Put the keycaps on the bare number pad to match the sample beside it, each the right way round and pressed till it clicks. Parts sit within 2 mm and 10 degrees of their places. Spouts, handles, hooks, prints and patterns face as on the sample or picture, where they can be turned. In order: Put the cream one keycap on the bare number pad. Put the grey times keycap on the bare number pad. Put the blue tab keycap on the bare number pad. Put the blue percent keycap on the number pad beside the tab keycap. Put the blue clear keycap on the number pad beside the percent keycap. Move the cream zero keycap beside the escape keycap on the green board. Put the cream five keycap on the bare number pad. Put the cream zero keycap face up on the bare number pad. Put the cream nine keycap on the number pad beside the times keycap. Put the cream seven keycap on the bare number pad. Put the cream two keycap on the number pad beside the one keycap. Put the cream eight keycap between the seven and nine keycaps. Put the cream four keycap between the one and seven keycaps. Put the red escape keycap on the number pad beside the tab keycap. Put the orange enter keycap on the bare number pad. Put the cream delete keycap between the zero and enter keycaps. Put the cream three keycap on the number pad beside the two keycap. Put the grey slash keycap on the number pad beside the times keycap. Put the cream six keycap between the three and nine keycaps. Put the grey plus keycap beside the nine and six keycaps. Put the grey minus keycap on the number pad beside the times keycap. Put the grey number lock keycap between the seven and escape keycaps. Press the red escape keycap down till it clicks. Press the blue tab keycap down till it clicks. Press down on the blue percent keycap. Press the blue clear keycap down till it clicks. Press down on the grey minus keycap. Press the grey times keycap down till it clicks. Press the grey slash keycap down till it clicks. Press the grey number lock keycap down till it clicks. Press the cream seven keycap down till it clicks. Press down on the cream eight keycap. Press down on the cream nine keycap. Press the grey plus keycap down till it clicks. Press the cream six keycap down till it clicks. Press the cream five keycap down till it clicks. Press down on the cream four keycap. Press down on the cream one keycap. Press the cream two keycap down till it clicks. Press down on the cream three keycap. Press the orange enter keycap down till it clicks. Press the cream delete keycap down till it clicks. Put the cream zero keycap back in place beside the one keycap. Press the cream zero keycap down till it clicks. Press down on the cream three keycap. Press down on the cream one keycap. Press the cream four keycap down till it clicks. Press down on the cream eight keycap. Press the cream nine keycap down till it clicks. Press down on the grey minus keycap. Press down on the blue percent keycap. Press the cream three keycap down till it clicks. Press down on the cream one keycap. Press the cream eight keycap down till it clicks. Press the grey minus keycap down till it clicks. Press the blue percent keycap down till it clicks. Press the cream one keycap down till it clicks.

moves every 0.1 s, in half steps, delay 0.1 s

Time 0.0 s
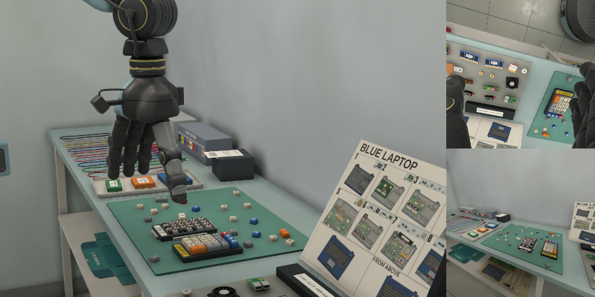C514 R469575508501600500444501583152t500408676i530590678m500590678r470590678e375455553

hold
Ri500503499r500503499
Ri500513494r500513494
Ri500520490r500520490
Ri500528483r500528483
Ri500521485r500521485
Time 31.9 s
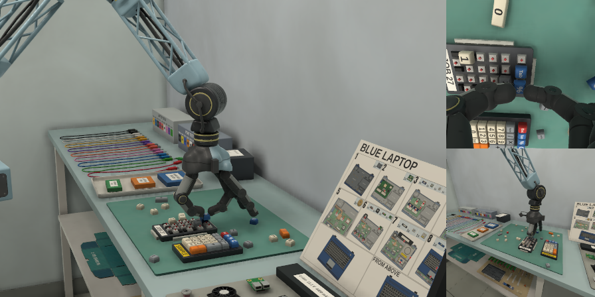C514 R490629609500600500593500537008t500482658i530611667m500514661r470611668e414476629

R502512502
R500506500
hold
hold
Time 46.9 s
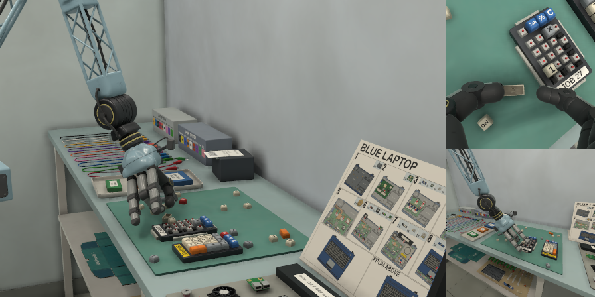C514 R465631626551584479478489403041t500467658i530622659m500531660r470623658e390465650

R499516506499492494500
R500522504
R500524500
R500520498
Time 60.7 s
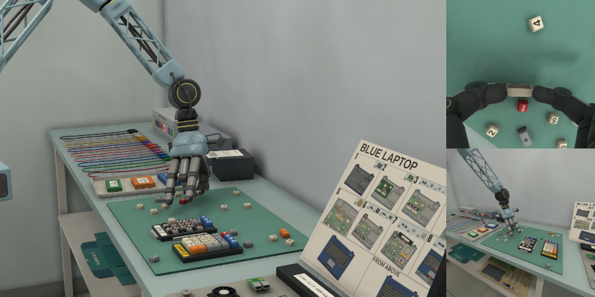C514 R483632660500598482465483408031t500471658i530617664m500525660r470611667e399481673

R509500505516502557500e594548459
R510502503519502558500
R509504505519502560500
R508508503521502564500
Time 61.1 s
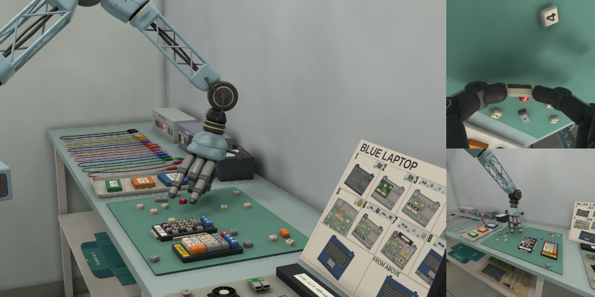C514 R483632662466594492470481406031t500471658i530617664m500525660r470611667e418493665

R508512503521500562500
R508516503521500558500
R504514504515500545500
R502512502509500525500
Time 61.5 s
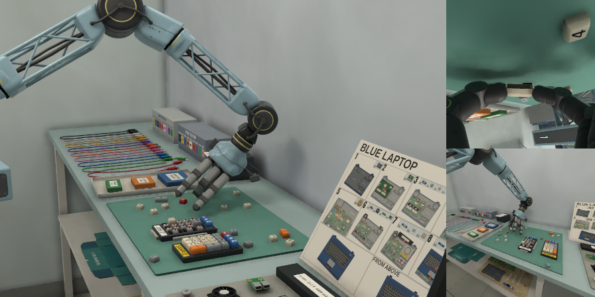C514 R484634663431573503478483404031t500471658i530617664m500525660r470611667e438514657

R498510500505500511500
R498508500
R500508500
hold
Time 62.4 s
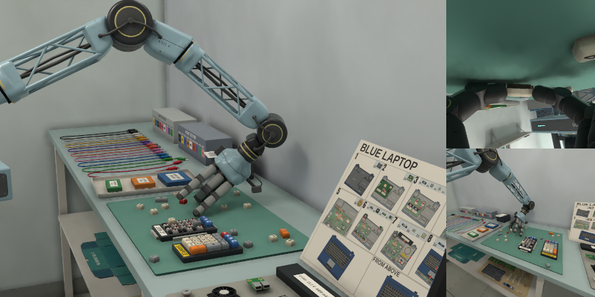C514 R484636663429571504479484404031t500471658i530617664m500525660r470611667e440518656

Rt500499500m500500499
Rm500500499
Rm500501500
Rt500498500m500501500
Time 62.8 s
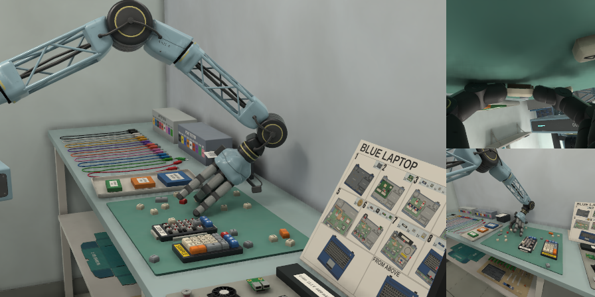C514 R484636663429571504479484404033t500470658i530617664m500526659r470611667e440519656

Rt500497500m500503500
Rt500494501m500505500
Rt500494501m500504500
Rt500494501m500502500
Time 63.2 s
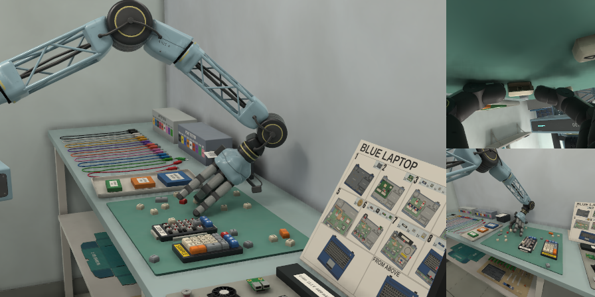C514 R484636663429571504479484404039t500467658i530617664m500530660r470611667e440518656

Rt500495500
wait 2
Rt500497501
hold
Rt500498501
hold
R500496500
R500488500t500499502
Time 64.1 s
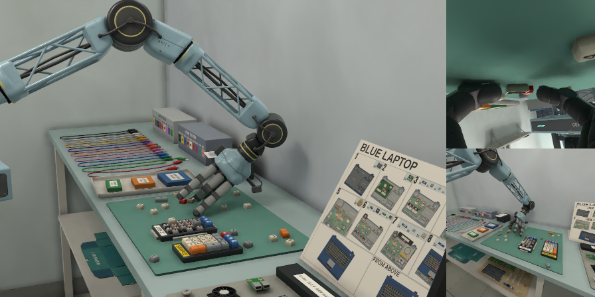C514 R484636663429571504478484404045t500463658i530617664m500531660r470611667e440518656

R500476500497502494500t500501501i500502499m500501500r500503498
R500466500497502488500t500503500i500504496r500508494
R500462500495504474500i500506495r500510492e450430520
R500470498495506458500i500505496r500509493e427406526
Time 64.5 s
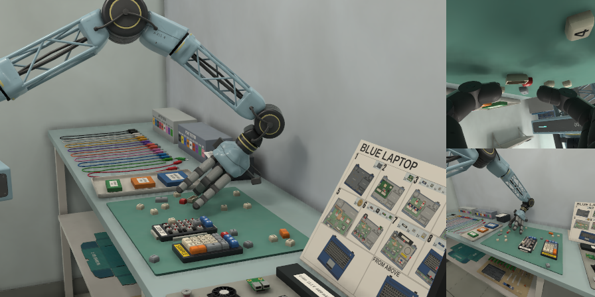C514 R484630662436577504475484404044t500464658i530618663m500532660r470617663e435510657

R498470500494508448500r500506495
R498476498494506444500i500504496r500504497
R498484498492506443500
R498490500491504441500
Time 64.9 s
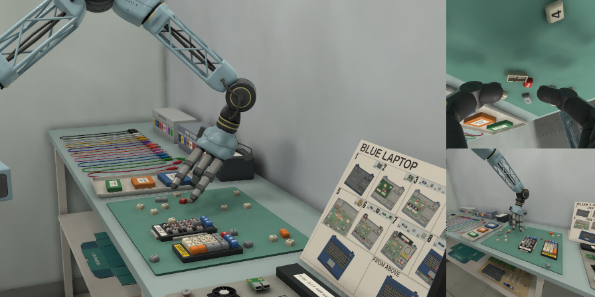C514 R485626662470595503466492406043t500465658i530623658m500532660r470624657e416488661

R498494500494502446500
R498496500495502458500
R500500500497502474500
hold
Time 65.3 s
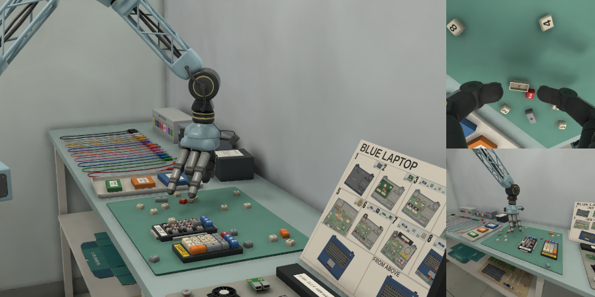C514 R485625662499600501463500407043t500465658i530625657m500532660r470624657e402477662

hold
hold
R498498500498498500500t500503500m500499500
R498494498500494500500t500507500m500495500
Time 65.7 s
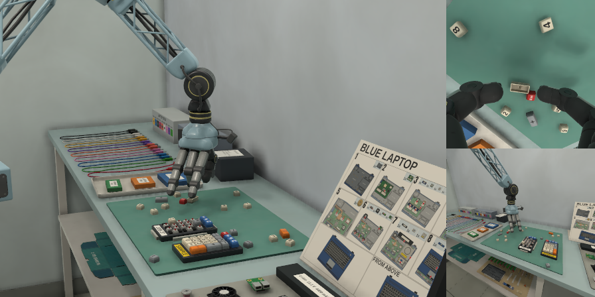C514 R485625662500600500464500407041t500466658i530625657m500531660r470624657e401477662

R489492495500482500500m500492500
R479492488500466500500m500495500
R464494482500444500500t500503499m500495500
R453496477500426500500t500503499m500496500
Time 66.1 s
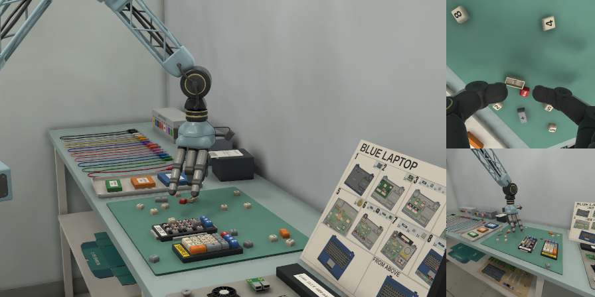C514 R480624659500600500494500400029t500472658i530625657m500524660r470624657e399473658

R447500474500418502500t500503500
R445504474500414502500t500503500
R446514472500414502500t500499500
R446524472502416500500t500501499i500497503m500497499r500497503
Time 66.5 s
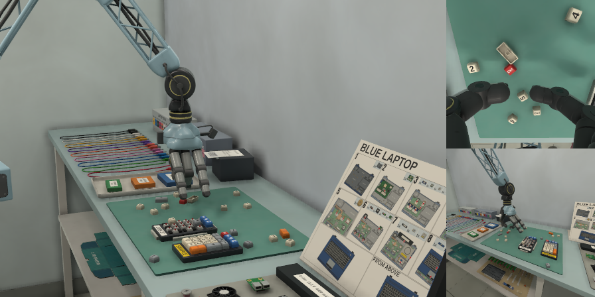C514 R470625655500600500547499412024t500474658i530625657m500522660r470624657e396467647

R453532477502426502500t500501500i500501500m500499500r500501500
R462534482500440502500t500501500i500501500
R477530489500464500500t500502500i500497502m500498500r500498501
R487522493500482500500t500501500i500500499m500500501r500501499
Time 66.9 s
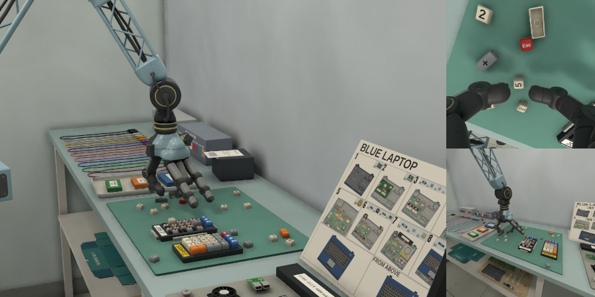C514 R462632651500600500580500440022t500475658i530623658m500520659r470623659e398467641

Rt500502500i500501499m500501501
R500502500
Rm500501500
hold
R500502500t500502500m500498500
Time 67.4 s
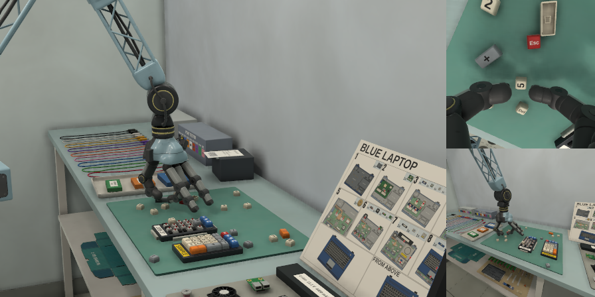C514 R461633651500600500581500442021t500476658i530624657m500521660r470623658e399467641

R500510500t500505500m500495500
R500518498500502500500m500495500
R500516498t500504500m500495500
Rt500504500m500495500
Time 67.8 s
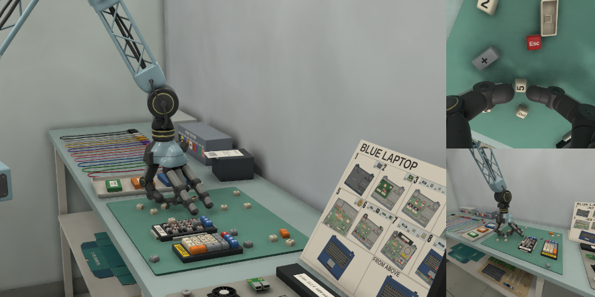C514 R462636650500600500581500441012t500481658i530624657m500516660r470623658e401469641

R500500500m500495500
R500500500t500504500m500495500
Rt500500499m500498499r500501499
R500500500t500501498i500495504m500497497r500498501
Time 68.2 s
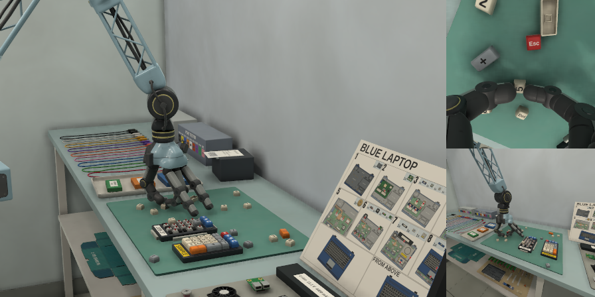C514 R461636650500600500581500441008t500482659i530624657m500513661r470623658e401469641

R500494500i500493506r500496503
R502486498500504500500t500503498i500493506m500496498r500497503
R503472490500514500500t500503499i500493505r500499500
R508464479500530500500i500493505r500501499
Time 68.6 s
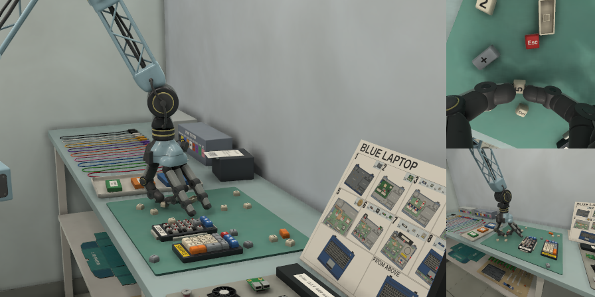C514 R462633650500600500578500438008t500482658i530617663m500513660r470617664e399467641

R512460464500552500500r500499500
R516466450500574500500i500497502r500495503
R519476437498590500500
R522486431498600500500r500496503
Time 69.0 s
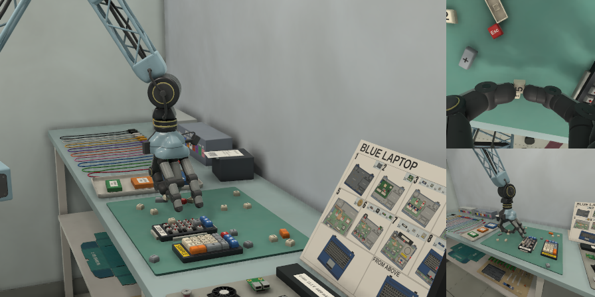C514 R465626640500600500539500408008t500482658i530611667m500513660r470613666e395465641

R522496429498604500500
R522500427498606500500e519512508
R522502427498606500500e521514508
R524500427498604500500e524518513
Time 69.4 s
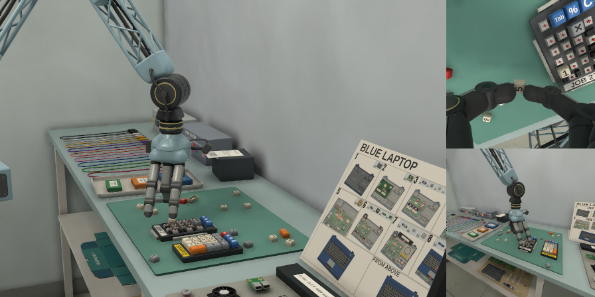C514 R470625622500600500455500411008t500482658i530611667m500513660r470611668e398467643

R522504431498600500500e526522519
R519506437498592498500e529524521
R516510448498574498500
R512512462498554498500
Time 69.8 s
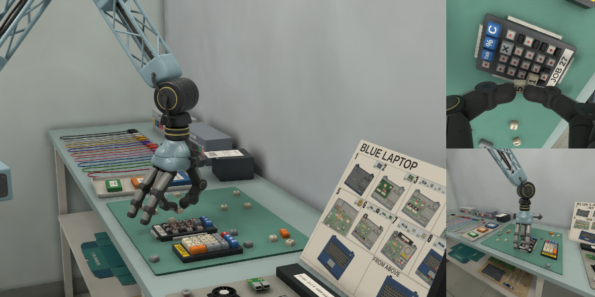C514 R474627610500600500412500453008t500482658i530611667m500513660r470611668e404472646

R507512477500532500500
R503506490500514500500
R500504496498504500500
hold
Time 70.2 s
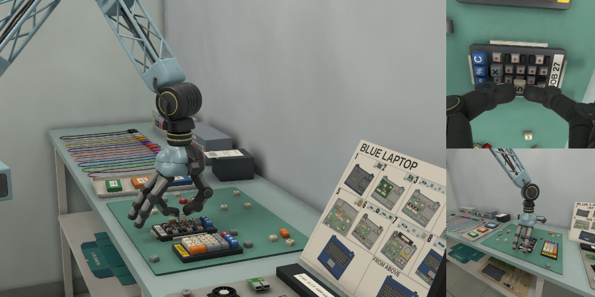C514 R475628608500600500407500463008t500482658i530611667m500513660r470611668e406474647

R500500500500500500500
hold
R500500500
R498508502
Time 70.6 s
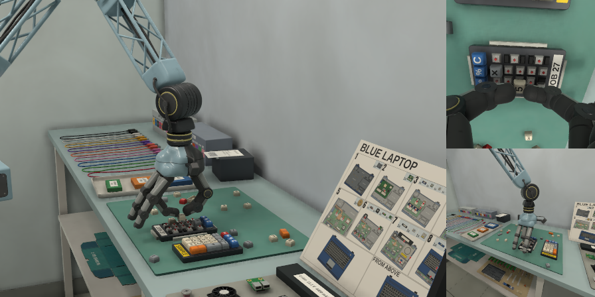C514 R475628608500600500407500463008t500482658i530611667m500513660r470611668e407474647

R498514500
R500516500
R500514500
R500508500
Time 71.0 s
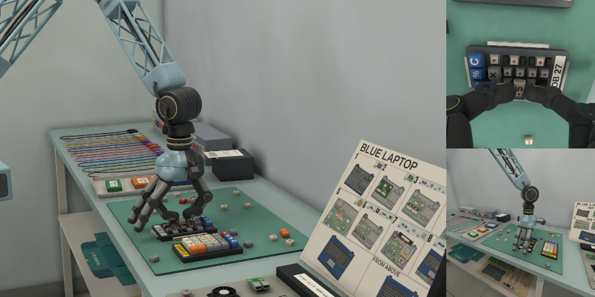C514 R475632608500600500407500463008t500482658i530611667m500513660r470611668e408476647

hold
hold
Rt500502499m500497499
Rt500501500m500499500
